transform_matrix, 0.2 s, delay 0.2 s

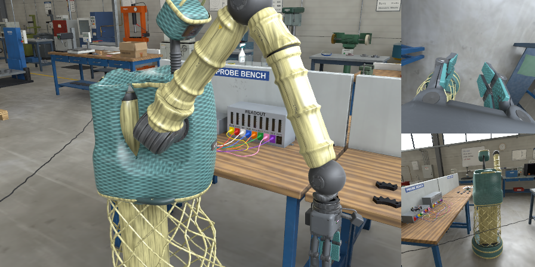R 640 -413 151, 7 -3 -100, -30 -96 0, 56. Base. Camera 626 -1276 774, -33 89 -32, 94 35 -2
matrix: 0.953 -0.296 0.071 0.640 -0.295 -0.955 -0.026 -0.413 0.075 0.004 -0.997 0.151; gripper: 0.056
base: 0.000 0.000 0.000

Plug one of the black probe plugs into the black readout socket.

matrix: 0.953 -0.296 0.071 0.639 -0.295 -0.955 -0.027 -0.412 0.075 0.005 -0.997 0.151
base: 0.000 0.000 0.188
